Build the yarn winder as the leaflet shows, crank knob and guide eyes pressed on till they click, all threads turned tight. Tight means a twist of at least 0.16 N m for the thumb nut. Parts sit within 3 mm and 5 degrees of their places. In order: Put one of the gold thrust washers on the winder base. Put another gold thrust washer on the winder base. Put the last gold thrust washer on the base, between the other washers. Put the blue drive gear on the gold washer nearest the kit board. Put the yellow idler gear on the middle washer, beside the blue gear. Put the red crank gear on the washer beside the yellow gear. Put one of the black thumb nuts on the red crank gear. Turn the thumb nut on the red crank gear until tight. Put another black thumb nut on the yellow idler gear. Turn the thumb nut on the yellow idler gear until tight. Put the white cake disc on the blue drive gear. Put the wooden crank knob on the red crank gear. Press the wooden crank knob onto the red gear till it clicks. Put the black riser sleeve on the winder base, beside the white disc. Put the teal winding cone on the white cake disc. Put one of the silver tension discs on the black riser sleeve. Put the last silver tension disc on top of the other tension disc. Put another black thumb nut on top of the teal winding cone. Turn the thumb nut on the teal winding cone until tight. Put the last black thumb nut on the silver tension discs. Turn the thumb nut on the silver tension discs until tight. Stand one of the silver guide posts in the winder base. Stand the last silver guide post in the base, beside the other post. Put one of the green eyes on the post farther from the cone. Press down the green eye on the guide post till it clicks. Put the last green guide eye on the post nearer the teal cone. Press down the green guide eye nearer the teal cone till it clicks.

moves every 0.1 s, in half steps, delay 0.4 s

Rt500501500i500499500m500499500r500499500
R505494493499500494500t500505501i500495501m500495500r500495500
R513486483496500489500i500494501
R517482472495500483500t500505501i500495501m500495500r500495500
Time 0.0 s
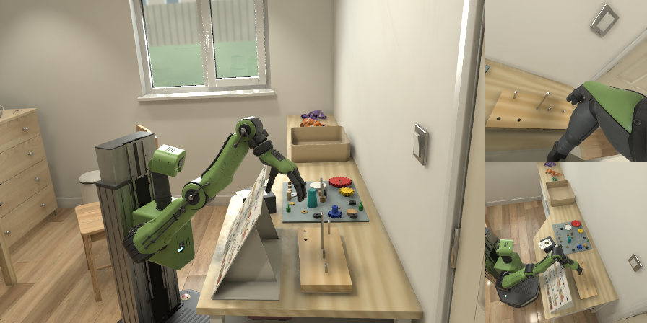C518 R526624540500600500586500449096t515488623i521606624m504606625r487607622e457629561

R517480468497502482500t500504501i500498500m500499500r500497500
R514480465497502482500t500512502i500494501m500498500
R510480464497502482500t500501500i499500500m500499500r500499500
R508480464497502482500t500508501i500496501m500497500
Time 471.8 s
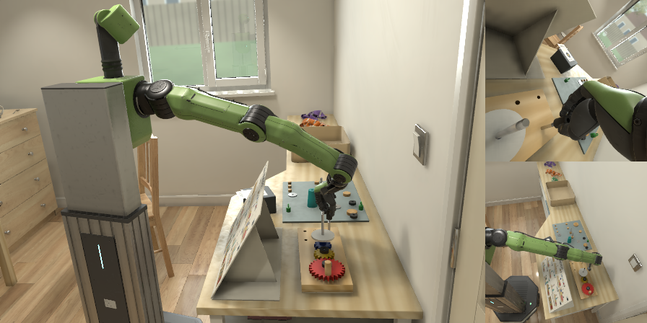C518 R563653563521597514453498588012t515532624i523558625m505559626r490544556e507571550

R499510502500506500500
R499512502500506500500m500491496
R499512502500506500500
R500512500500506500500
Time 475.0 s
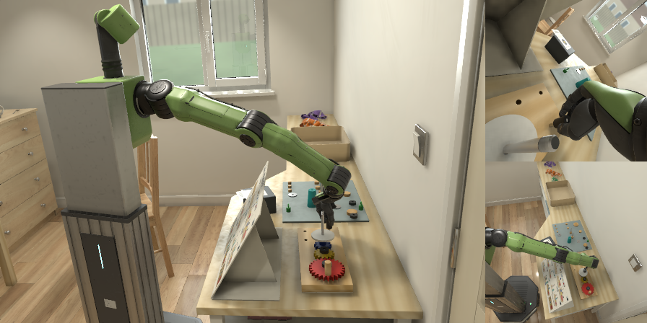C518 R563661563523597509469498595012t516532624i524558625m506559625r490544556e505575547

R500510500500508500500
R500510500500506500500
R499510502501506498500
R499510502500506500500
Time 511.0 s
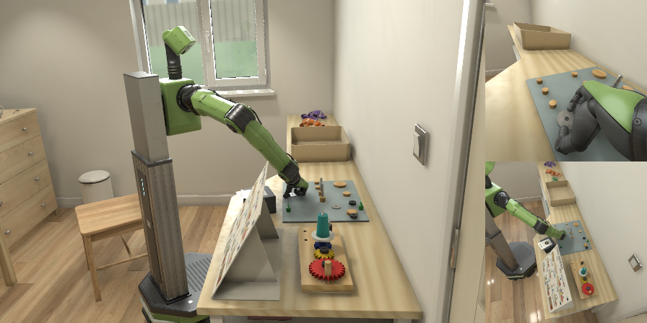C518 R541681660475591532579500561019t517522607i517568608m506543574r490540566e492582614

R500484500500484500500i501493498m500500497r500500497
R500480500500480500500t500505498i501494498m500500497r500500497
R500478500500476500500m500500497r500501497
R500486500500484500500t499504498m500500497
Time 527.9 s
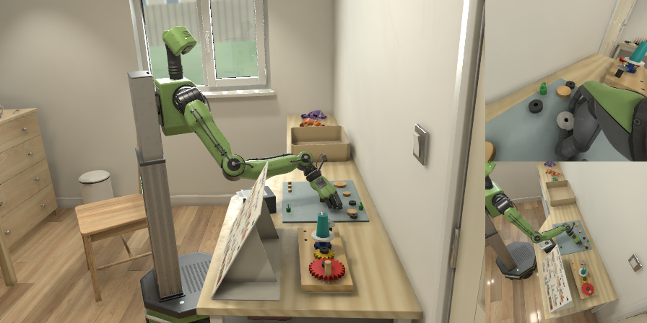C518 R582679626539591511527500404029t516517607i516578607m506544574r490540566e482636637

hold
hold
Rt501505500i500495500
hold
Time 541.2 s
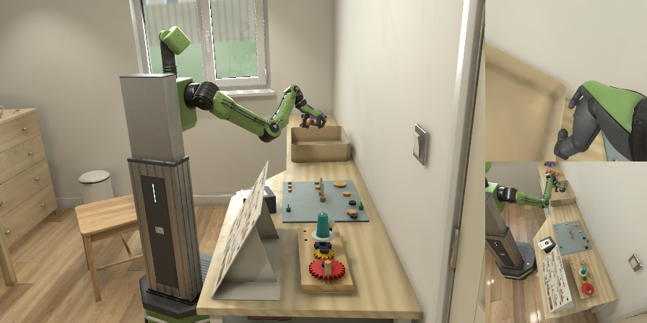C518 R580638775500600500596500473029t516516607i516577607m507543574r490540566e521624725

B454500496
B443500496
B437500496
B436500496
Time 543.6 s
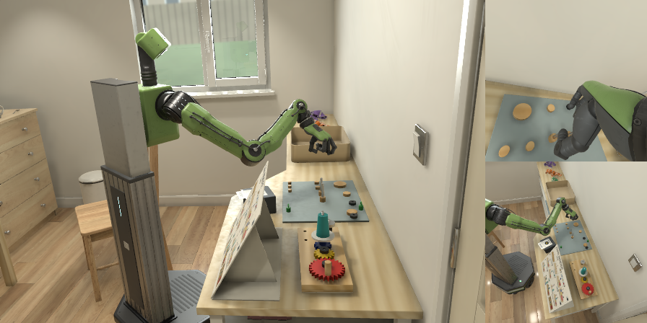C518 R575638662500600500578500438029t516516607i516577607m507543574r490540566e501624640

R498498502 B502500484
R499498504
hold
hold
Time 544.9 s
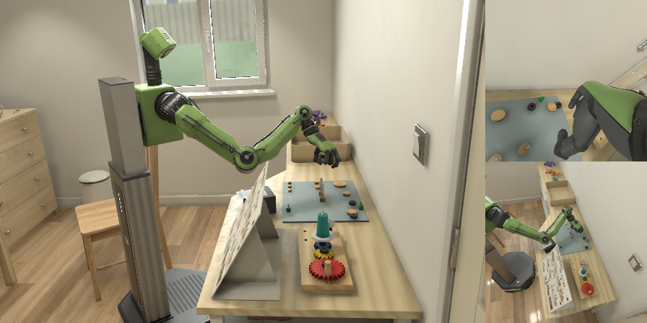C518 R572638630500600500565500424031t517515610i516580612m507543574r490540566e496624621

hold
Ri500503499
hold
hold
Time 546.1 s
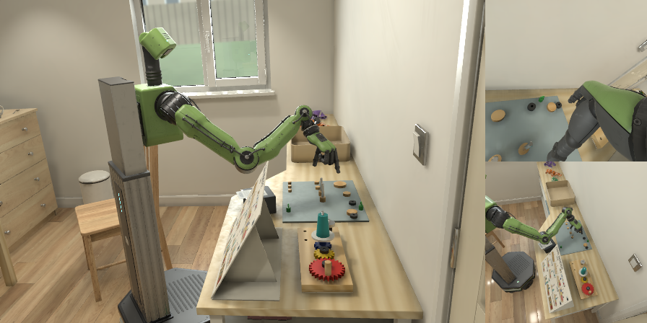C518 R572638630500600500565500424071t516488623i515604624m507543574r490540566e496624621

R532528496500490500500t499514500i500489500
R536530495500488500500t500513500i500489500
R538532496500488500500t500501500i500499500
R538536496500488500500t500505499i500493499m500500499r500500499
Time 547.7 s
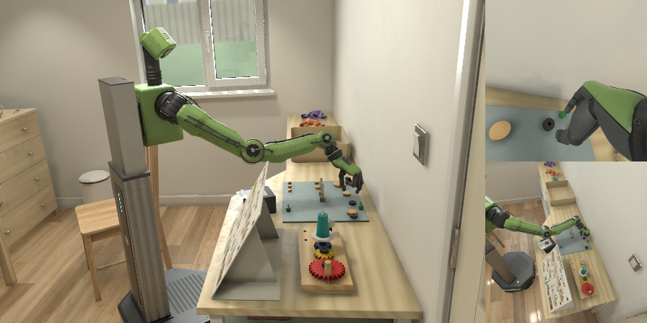C518 R596663627500600500584500445024t515520624i515574625m506543574r490540566e502619631

hold
hold
hold
hold
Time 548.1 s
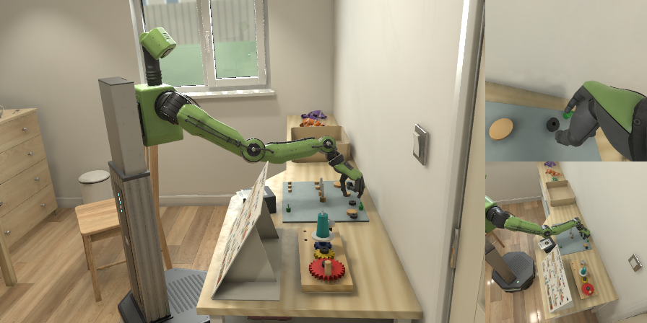C518 R598668627500600500586500449025t515519624i515575626m506543574r490540566e502619632

hold
R500500498
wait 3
R500512502500496502500
R503524505500494502500
R504532507500492500500
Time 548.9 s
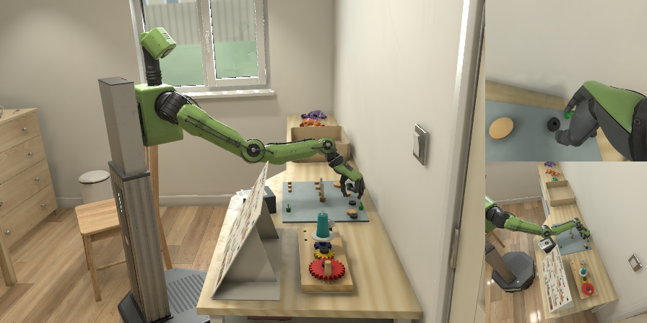C518 R598668627500600500586500449025t515519624i515575626m506543574r490540566e502619632

R504528507
R501524506500494500500
R501516506
R501510504500496500500
hold
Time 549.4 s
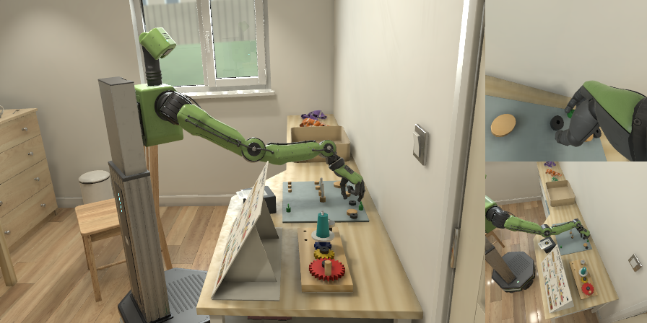C518 R598673628500600500588500452025t515519624i515575626m506543574r490540566e502618634

hold
Rt500504501i500495500
Rt500505501i500494500
Rt500505500i500494500
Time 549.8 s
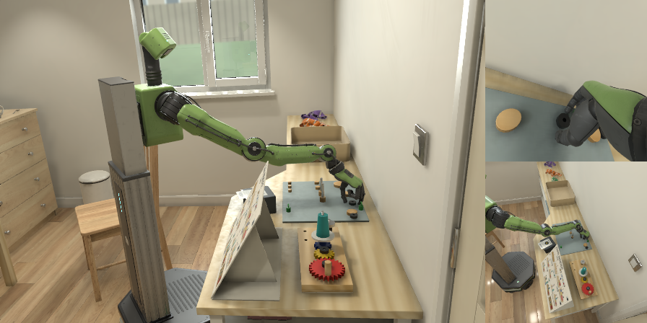C518 R598676629499600500589500454025t515519624i515575626m506543574r490540566e503618635

Rt500506500i500494500
Rt500506500i500494500
Ri500494500
Rt500502499i500496499
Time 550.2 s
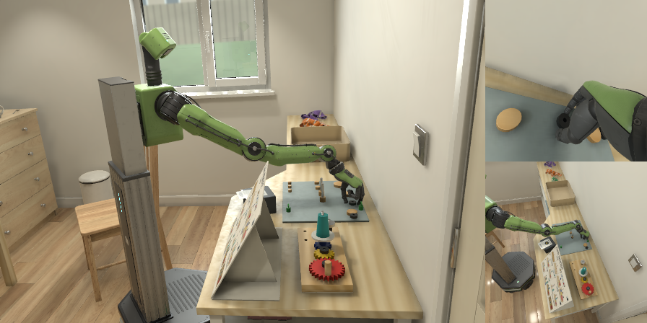C518 R598676629500600500589500455019t515523625i515570626m506543574r490540566e503618635

Rt500508497i501491497m500500498r500500498
Rt501514496i502486496m500500497r500500497
Rt501516496i502486496m500500497r500500497
R500498500t502515496m500500497r500500497
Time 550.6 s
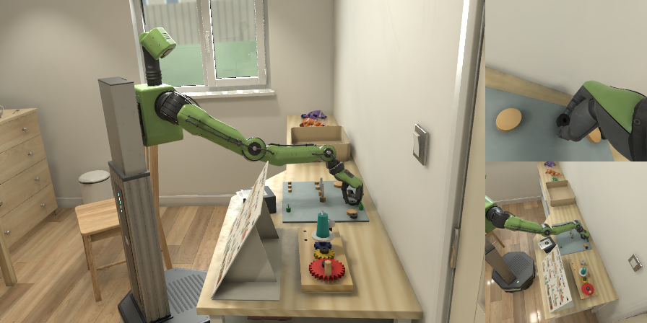C518 R598676629500600500589500455013t515526625i515566626m506543574r490540566e503618635

R500492500500502500500t502515496i502486496m500500497r500500497
R500486500m500500497r500500497
R500478500500504500500m500500497r500500497
R500474500
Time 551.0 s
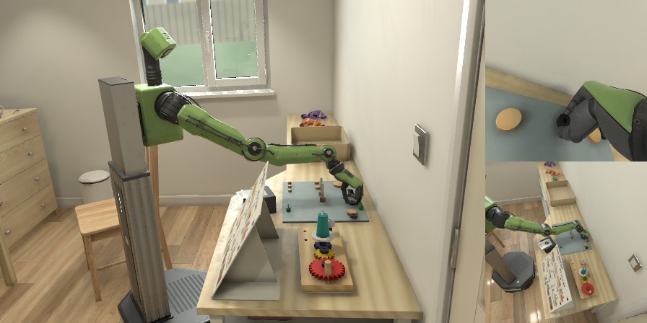C518 R598676629500600500589500455012t514527624i515564625m506544571r490540563e503618635

R500480500m500500497r500501497
hold
Rm500500497
Rm500501498r500501499
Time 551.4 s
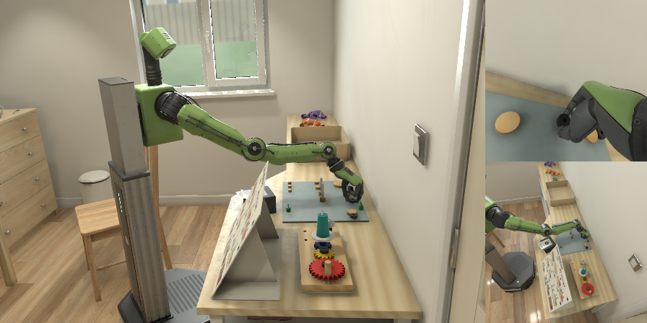C518 R598673629500600500588500453012t515528624i515564626m506544567r490540559e503618635

R500494498500502500500
R496472493502510500500
R494450479504520499500m500501499r499501499
R487438458504528499500
R483436434502532500500
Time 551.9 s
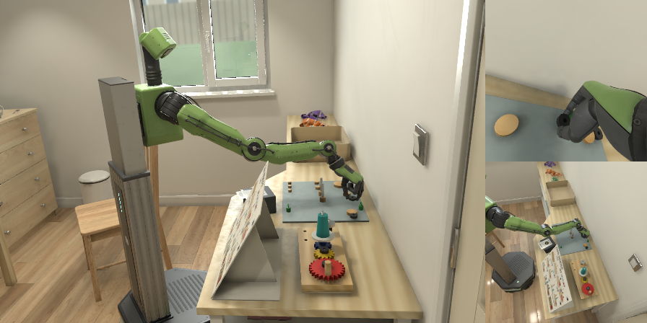C518 R598671629499600500588500453012t515528624i515564626m506544564r490542556e503618634

R476440421500536500500
R473444416500538498500
R472452424498534498500
R474460434498528498500
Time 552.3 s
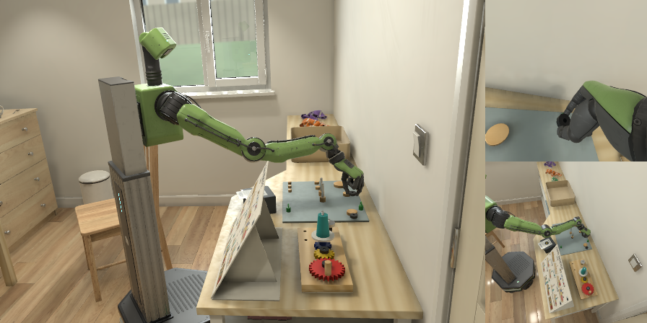C518 R597663625500600502582501442012t515528624i515564626m506545563r489543556e503617631

R478468449498522500500
R482474461498518500500
R489484478
hold
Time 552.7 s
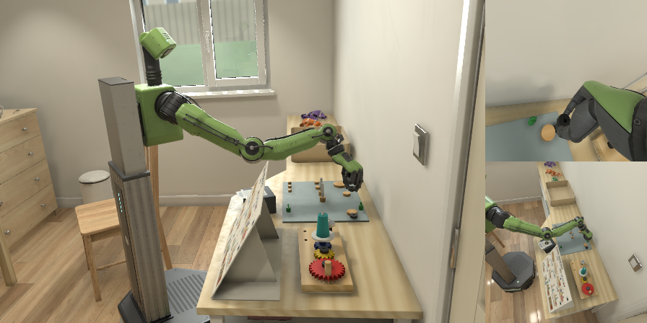C518 R593651609502600501565500424012t515528624i515564626m506546563r489543555e502614622

hold
hold
R500494500
R500482500e500484498
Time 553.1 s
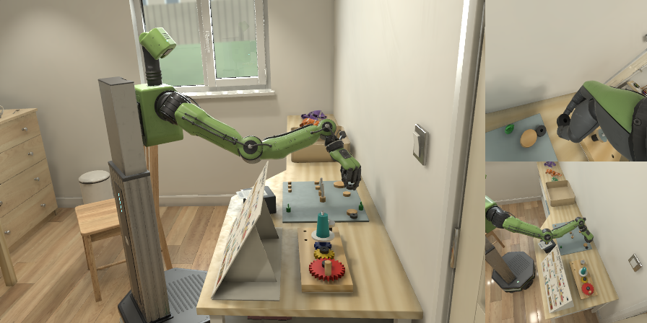C518 R589646600502600500555499416012t515528624i515564626m506546563r489543555e501613617

R500464500e500468498
R498450500e500456498
R498448500e500456498
R500454500e500458498
R500462500e500462500
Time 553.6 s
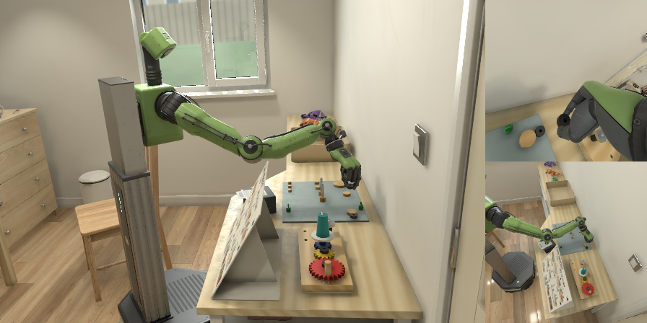C518 R589644600502600500555499416012t515528624i515564626m506546563r489543555e501609617

R500464500e498462500
R500462500e498462500
R500464502e498462500
R498476502e496468501
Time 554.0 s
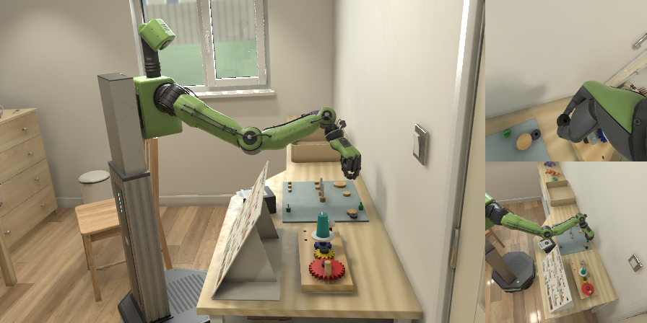C518 R589635600502600500555499416012t515528624i515564626m506546563r489543555e501603617

hold
hold
hold
hold
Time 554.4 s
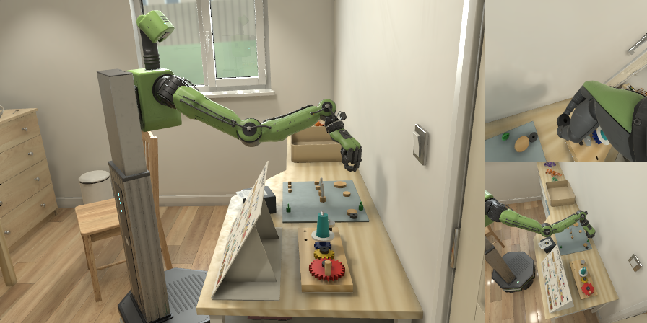C518 R589627600502600500555499416012t515528624i515564626m506546563r489543555e501595617

hold
B500500495
R500498500 B500500483
B501500465
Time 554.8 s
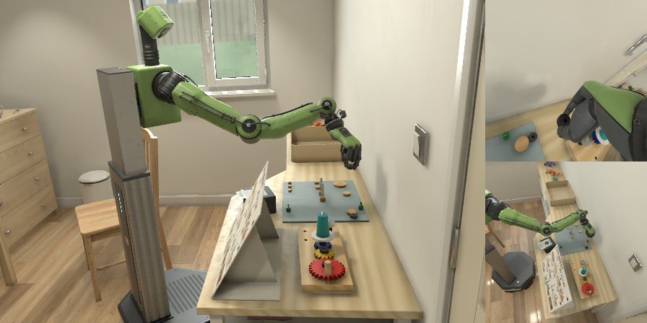C518 R589627600502600500555499416012t515528624i515564626m506546563r489543555e501593617

R499500494500502500500 B501500448
B501500436
R499498496 B501500431
B501500431
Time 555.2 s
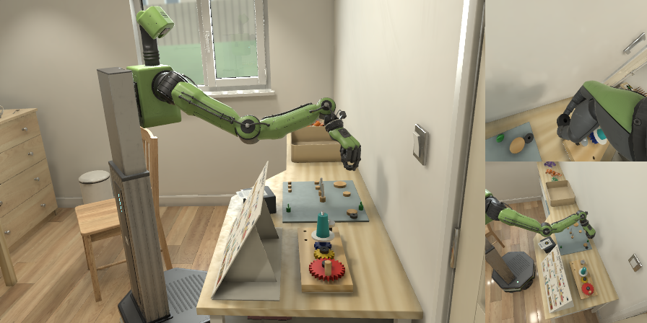C518 R586626592502600499551499414012t515528624i515564626m506546563r489543555e498593613

B501500438
R501500502 B501500448
R501500502t503514496 B501500464
B500500482
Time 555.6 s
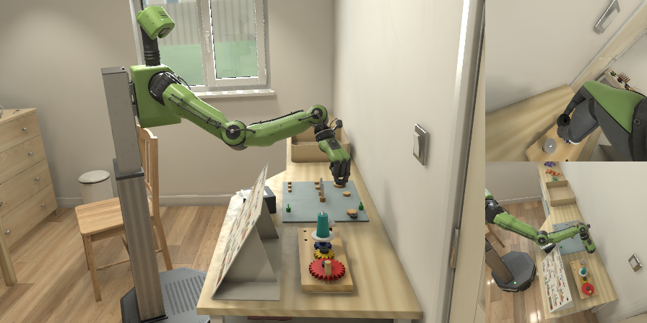C518 R570626561502600499536499407012t515528624i515564626m506546563r489543555e489593599

R501498506
R501498506
hold
hold
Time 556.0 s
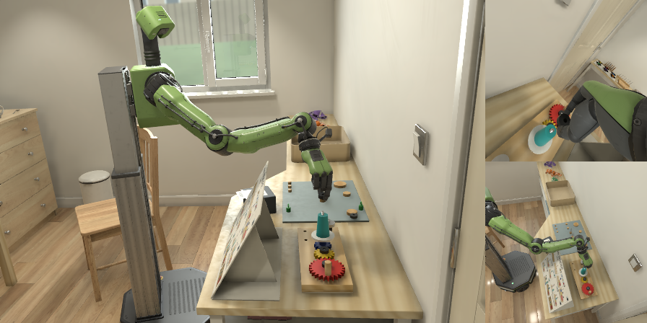C518 R553626538502600499523499403012t516528624i515564626m506546563r489543555e477592585

R499500498500500500500
R500500500
Rt500514496
hold
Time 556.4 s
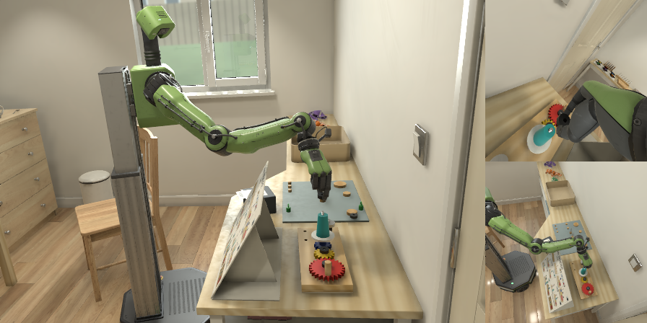C518 R554626539502600499523499403012t517528624i515564626m506546563r489543555e476593585

hold
R494516494500504500500
R489534490500506500500
R488542488500506500500
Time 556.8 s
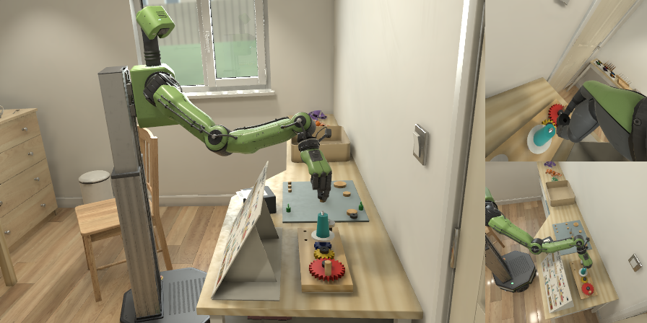C518 R554626539502600499523499403012t516528624i515565626m506546563r489543555e477593585

R490536492500504500500
R493520497
hold
R498500501
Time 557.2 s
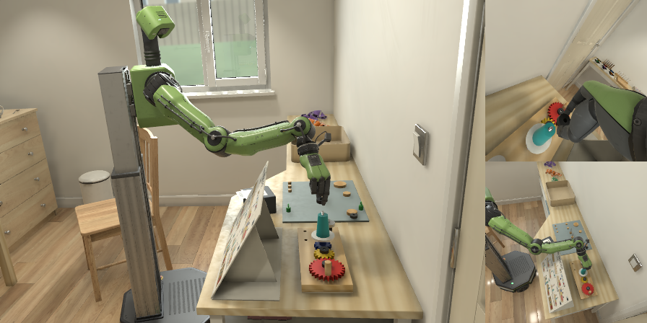C518 R552631538502600499520499402012t516528624i515565626m506546563r489543555e476594585

hold
R500500500
R502500503499498498500
R504500507499496498500
R506502510497494499500
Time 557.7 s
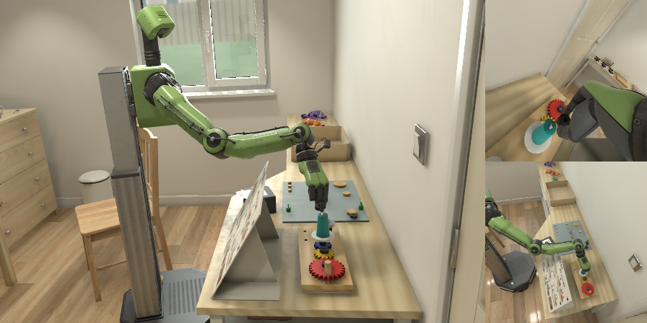C518 R551635537501600499519499402012t516528624i515565626m506546563r489543555e475595585

R508502509497492499500
R508502509497492499500
R508502509499494498500
R507504508500496500500
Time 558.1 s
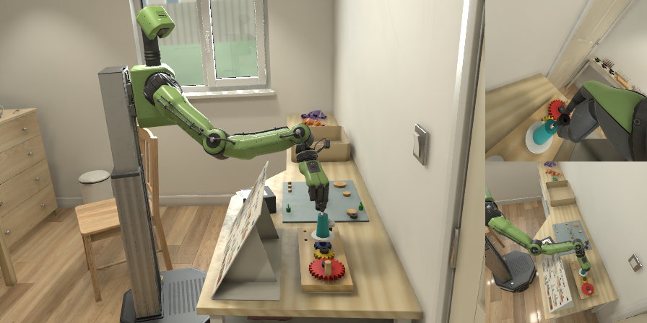C518 R552635538502600498521498402012t516528624i515565626m506546563r489543555e474596585

R503506505500496500500t500513497i502485495
R501508502
R500508500
R500508500
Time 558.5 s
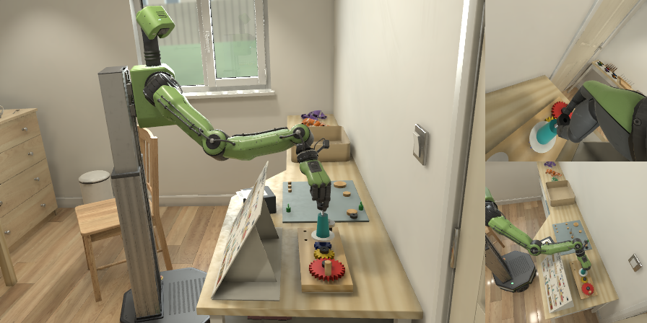C518 R553635539503600497525496403012t516528624i515565626m506546563r489543555e474597585

R500506500
R500508500
R500508500500498500500t502515496
hold
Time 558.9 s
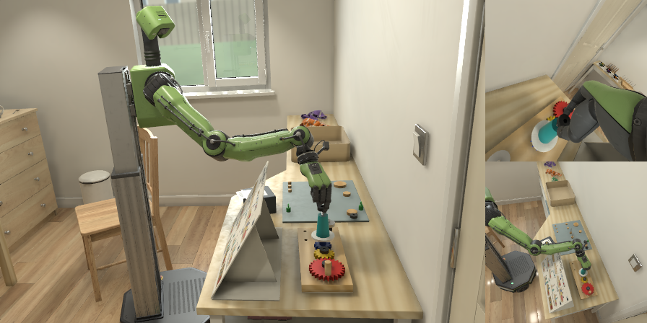C518 R554637539503600497526496404013t515527624i515563625m506546563r489543555e474597586

R498502501
hold
hold
Rt500507498i501493498m500500501r500500501
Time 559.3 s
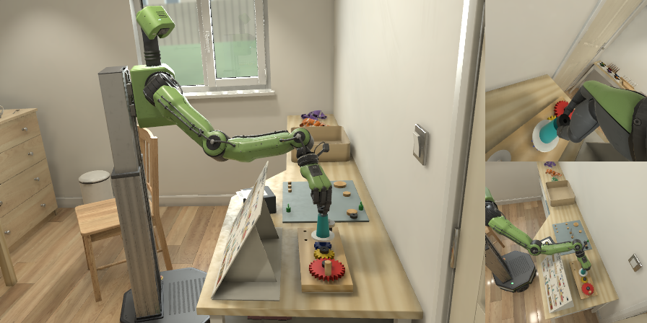C518 R554639539503600497527496404013t515527624i515564625m506546563r489543555e474598586

Rt500496500i500504500m500500502r500499502
Rt498495500i502504500m500500503r500499503
Rt493497500i507502500
Rt487502500i512498500m500500502r500500502
Rt485506500i514494500m500500502
Rt490508500i509492500r500500501
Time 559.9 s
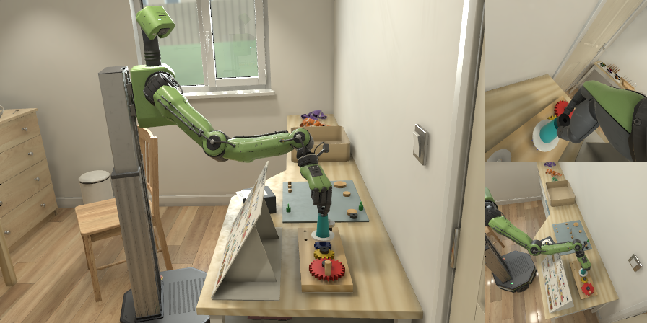C518 R554639540503600497527496404015t515526624i515566625m506545564r489542557e474598586

Rt499510500i501490499m500500502r500500501
Rt508513499i494487497
Rt512515498i492485495r500500501
Rt513509499i493488496
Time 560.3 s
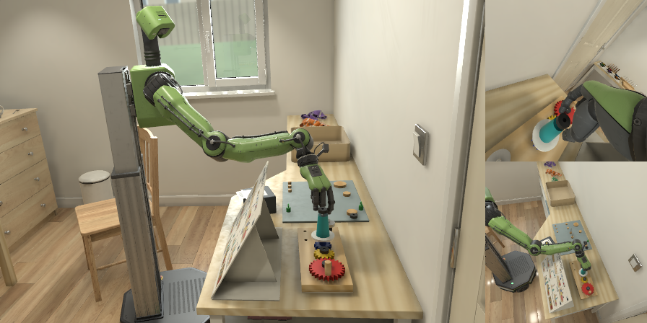C518 R554639540503600497527496404013t500527624i530564625m506545567r489542559e474598586

hold
Rt513509498i493489495
Rt513510497r500499501
Rt513511497i493488494m500500501
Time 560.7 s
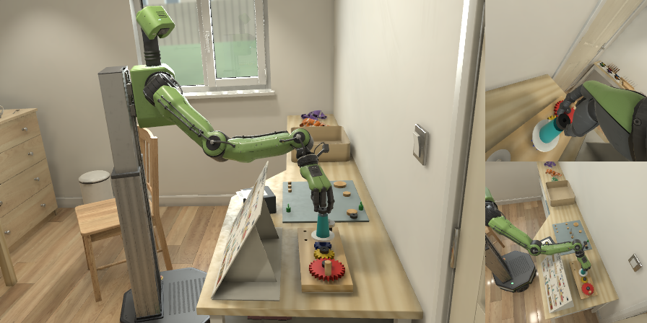C518 R554639539503600497527496404003t501534624i529558625m506545568r489542560e474598586

Rt513513496
Rt513514496i494486495
Rt512515495
Ri497485495
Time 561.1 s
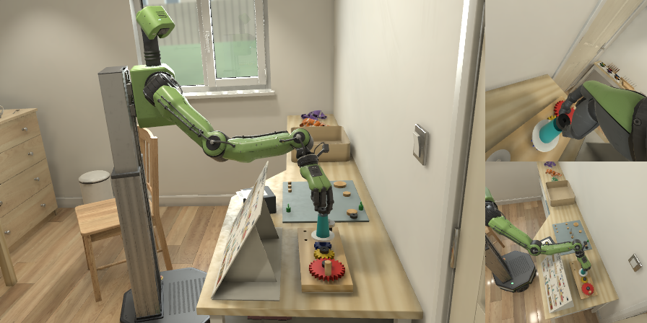C518 R554639539503600497527496404008t505530624i525561626m506545568r489541561e474598586

Rt504499499i497501499
Rt502496500i498504500
Rt501496500i500504500
Rt496498500i505502500
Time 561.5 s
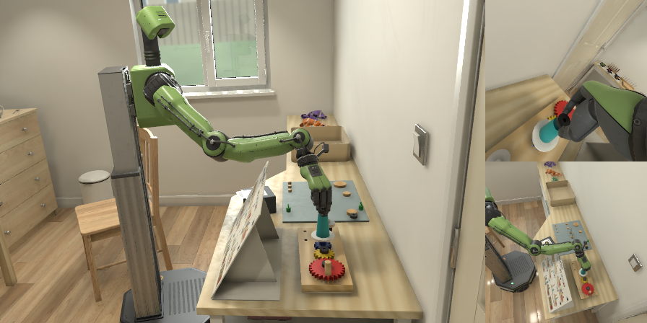C518 R554639539503600497527496404012t513527625i517564626m506545569r489541561e474598586

Rt489501500i510499500
Rt485506500i514495500
Rt487508500i512493500
Rt495509500i505491499
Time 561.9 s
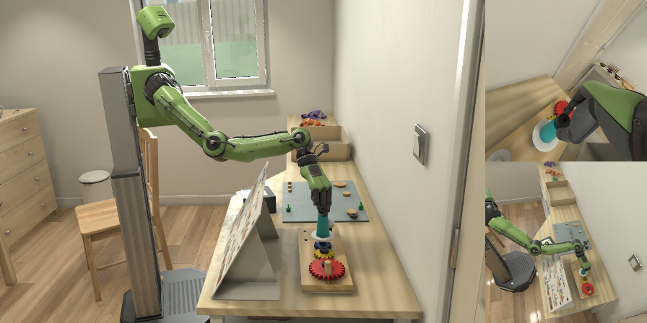C518 R554639540503600497527496404018t515523624i516568626m506545569r489541561e474598586

Rt505512499i497488497
Rt511515498i492485495
Rt513510499i492488496
Rt513509499
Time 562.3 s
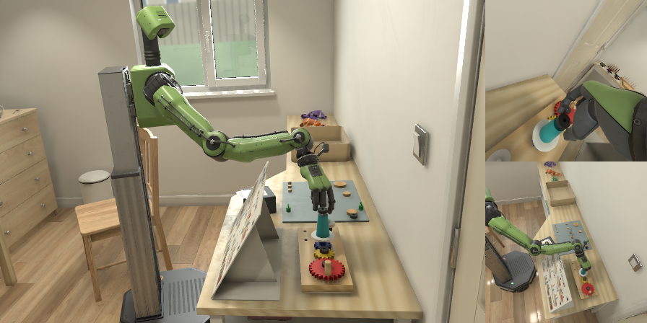C518 R554639540503600497527496404008t498530625i532561625m506545569r489541561e474598586

hold
Rt513510498i493488495
Rt513511497
Rt514512496i493487494
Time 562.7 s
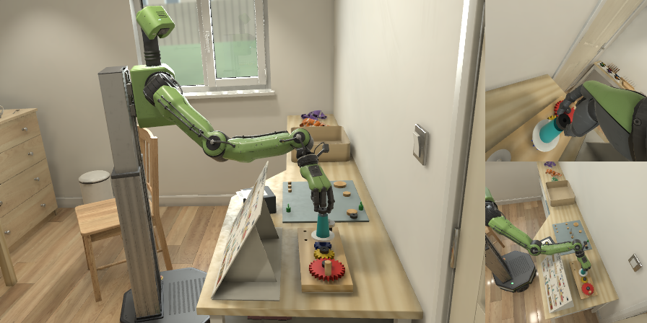C518 R554639540503600497527496404004t502533625i529559625m506545569r489541561e474598586

Rt514514495i494486494
Ri494486494
Rt511516495
Rt504501500i496500500
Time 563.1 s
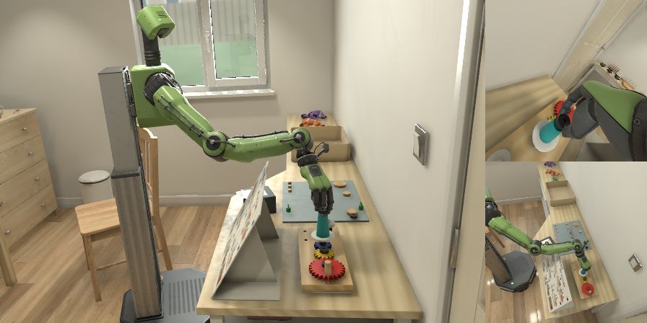C518 R554639539503600497527496404010t506529625i524562626m506545569r489541561e474598586

Rt502498500i499502500
Rt501496500i500504500
Rt498498499i502502499
Rt492500499i508500499
